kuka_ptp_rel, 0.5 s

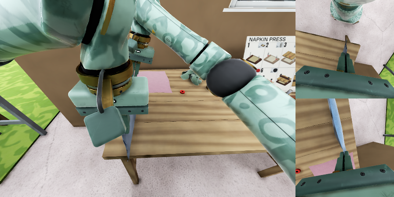R joints 114 -1 -61 56 134 -134 -71, 617 36 160, -1 23 -97, 1 97 23, 2. L joints 128 20 -74 120 160 -124 -33, 376 45 159, 0 0 -100, 1 100 0, 2. Torso joints 145. Base. Head -3 41. Camera 246 -4 362, 75 -4 -66, -5 -100 0

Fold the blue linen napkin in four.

R: PTP_REL {A1 -0.30, A2 -0.50, A3 0.60, A4 0.90, A5 -0.70, A6 1.27, A7 0.18}
R: GRIP(4.7)
L: PTP_REL {A1 0.86, A2 1.38, A3 0.05, A4 1.72, A5 0.96, A6 0.30, A7 0.67}
L: GRIP(5.2)
